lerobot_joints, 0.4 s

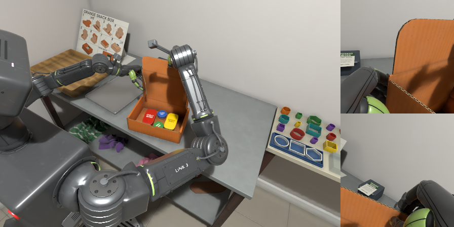R joints 77 29 -44 96 56 -75 45, 592 -66 1139, 23 41 -88, 93 19 32, 0, tips 16 46 120, 20 57 125, 3 56 124, -13 56 122, -28 58 109. L joints 63 38 -54 103 57 -53 70, 567 43 1012, 7 -71 -71, -99 0 -10, 44, tips 15 -14 125, 21 -73 125, 4 -74 125, -12 -74 122, -28 -76 109. Torso joints 380. Base. Camera -41 -400 1564, 64 32 -70, 49 -87 6
{"right_j1.pos": 76.7, "right_j2.pos": 29.2, "right_j3.pos": -43.5, "right_j4.pos": 96.1, "right_j5.pos": 55.6, "right_j6.pos": -75.3, "right_j7.pos": 44.6, "right_grip.pos": 0, "right_thumb_x.pos": 16.3, "right_thumb_y.pos": 46.4, "right_thumb_z.pos": 120.4, "right_index_x.pos": 19.6, "right_index_y.pos": 57.4, "right_index_z.pos": 124.6, "right_middle_x.pos": 3.1, "right_middle_y.pos": 56.4, "right_middle_z.pos": 123.8, "right_ring_x.pos": -12.7, "right_ring_y.pos": 55.8, "right_ring_z.pos": 121.9, "right_little_x.pos": -27.5, "right_little_y.pos": 58.5, "right_little_z.pos": 109.3, "left_j1.pos": 62.7, "left_j2.pos": 38.5, "left_j3.pos": -54.3, "left_j4.pos": 103.0, "left_j5.pos": 57.4, "left_j6.pos": -53.0, "left_j7.pos": 70.2, "left_grip.pos": 46, "left_thumb_x.pos": 14.7, "left_thumb_y.pos": -14.3, "left_thumb_z.pos": 124.8, "left_index_x.pos": 21.0, "left_index_y.pos": -73.1, "left_index_z.pos": 125.5, "left_middle_x.pos": 4.0, "left_middle_y.pos": -73.6, "left_middle_z.pos": 125.3, "left_ring_x.pos": -12.2, "left_ring_y.pos": -73.8, "left_ring_z.pos": 121.9, "left_little_x.pos": -27.7, "left_little_y.pos": -75.6, "left_little_z.pos": 109.4, "t1.pos": 379.7, "forward.pos": 0.0, "left.pos": 0.0, "turn_left.pos": 0.0}

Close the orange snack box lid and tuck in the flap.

{"right_j1.pos": 76.0, "right_j2.pos": 29.1, "right_j3.pos": -44.2, "right_j4.pos": 95.7, "right_j5.pos": 55.3, "right_j6.pos": -75.5, "right_j7.pos": 44.8, "right_grip.pos": 0, "right_thumb_x.pos": 12.3, "right_thumb_y.pos": 67.4, "right_thumb_z.pos": 110.4, "right_index_x.pos": 19.9, "right_index_y.pos": 33.7, "right_index_z.pos": 112.6, "right_middle_x.pos": 4.6, "right_middle_y.pos": 44.6, "right_middle_z.pos": 117.2, "right_ring_x.pos": -11.5, "right_ring_y.pos": 51.6, "right_ring_z.pos": 120.4, "right_little_x.pos": -27.3, "right_little_y.pos": 57.3, "right_little_z.pos": 109.0, "left_j1.pos": 61.6, "left_j2.pos": 42.0, "left_j3.pos": -53.1, "left_j4.pos": 104.4, "left_j5.pos": 60.4, "left_j6.pos": -52.1, "left_j7.pos": 68.0, "left_grip.pos": 60, "left_thumb_x.pos": 14.6, "left_thumb_y.pos": -7.6, "left_thumb_z.pos": 123.3, "left_index_x.pos": 21.0, "left_index_y.pos": -80.8, "left_index_z.pos": 125.5, "left_middle_x.pos": 4.0, "left_middle_y.pos": -80.3, "left_middle_z.pos": 125.4, "left_ring_x.pos": -12.2, "left_ring_y.pos": -80.7, "left_ring_z.pos": 121.9, "left_little_x.pos": -27.7, "left_little_y.pos": -83.6, "left_little_z.pos": 109.4, "t1.pos": 379.4, "forward.pos": -0.1, "left.pos": -0.2, "turn_left.pos": 0.0}
